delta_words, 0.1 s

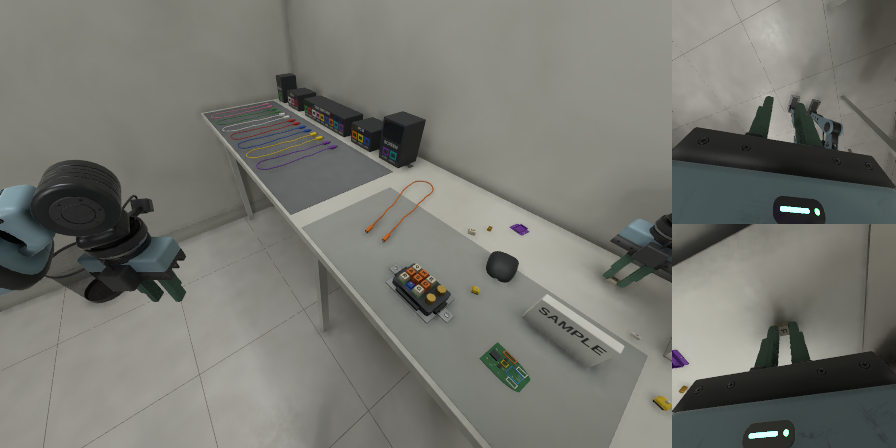R 615 439 302, -1 100 1, 48 1 -88, 16. L -298 378 225, 0 100 -1, 100 0 0, 30. Base. Head 0 43. Camera 458, 0 68 73, 100 0 0

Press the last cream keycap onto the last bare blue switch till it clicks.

R left 7 up 35 ccw 3 close 2 L right 0 B500500500 E500500
